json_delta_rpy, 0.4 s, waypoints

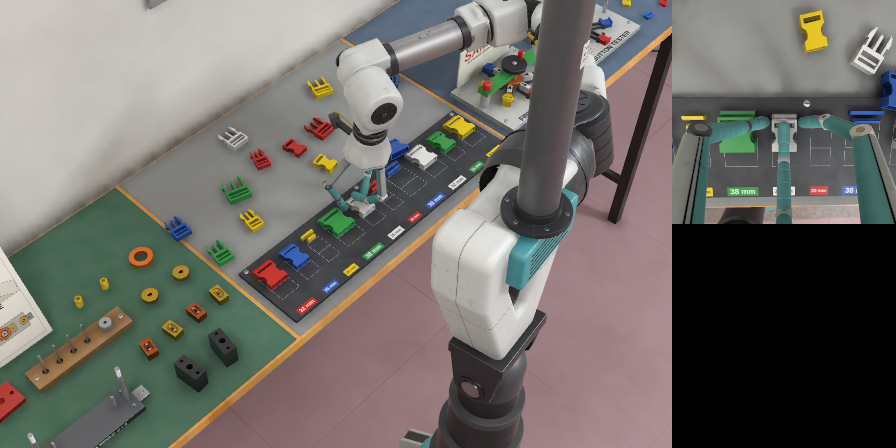R 410 -207 18, 12 -3 -99, -59 -80 -5, 36, tips 0 -29 199, 25 15 200, 14 -8 183. Camera -310 765 1362, 41 -51 -76, -79 -61 -1

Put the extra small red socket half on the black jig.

{"arm": {"position": {"x": 15.7, "y": -4.0, "z": 23.0}, "rotation": {"roll": 0.1, "pitch": 0.1, "yaw": 0.5}, "thumb": {"thumb_x": 0.0, "thumb_y": 0.0, "thumb_z": 0.1}, "index": {"index_x": -0.5, "index_y": -0.5, "index_z": 0.0}, "middle": {"middle_x": -0.1, "middle_y": 0.0, "middle_z": 0.0}}}
